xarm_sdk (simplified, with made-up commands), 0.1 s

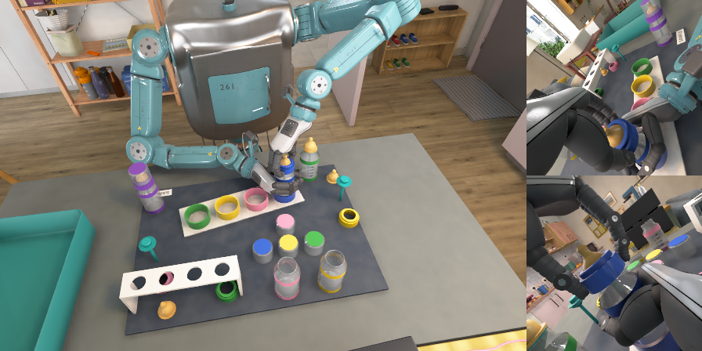R 487 87 69, 19 97 -16, 98 -19 0, 3, tips 16 29 121, 22 51 120, 5 43 121. L 477 44 134, 0 1 -100, -60 80 1, 43, tips 15 -14 124, 21 -73 125, 4 -71 125. Base. Camera 1061 -136 734, -68 14 -72, 25 97 -5
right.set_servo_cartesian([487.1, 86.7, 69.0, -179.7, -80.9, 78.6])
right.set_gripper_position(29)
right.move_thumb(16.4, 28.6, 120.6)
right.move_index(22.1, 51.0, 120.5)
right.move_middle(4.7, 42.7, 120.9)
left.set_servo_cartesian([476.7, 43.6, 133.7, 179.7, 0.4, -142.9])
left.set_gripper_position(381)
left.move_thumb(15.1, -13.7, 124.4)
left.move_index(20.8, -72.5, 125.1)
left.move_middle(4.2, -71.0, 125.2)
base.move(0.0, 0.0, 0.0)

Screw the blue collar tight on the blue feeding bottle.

right.set_servo_cartesian([487.7, 85.4, 68.9, -180.1, -81.0, 78.9])
right.set_gripper_position(0)
right.move_thumb(20.2, 62.4, 106.7)
right.move_index(19.5, 36.6, 114.1)
right.move_middle(5.6, 36.6, 117.6)
left.set_servo_cartesian([477.6, 43.2, 133.7, 180.0, 0.1, -157.9])
left.set_gripper_position(254)
left.move_thumb(18.0, -54.0, 112.2)
left.move_index(20.0, -45.4, 116.1)
left.move_middle(4.8, -57.0, 120.3)
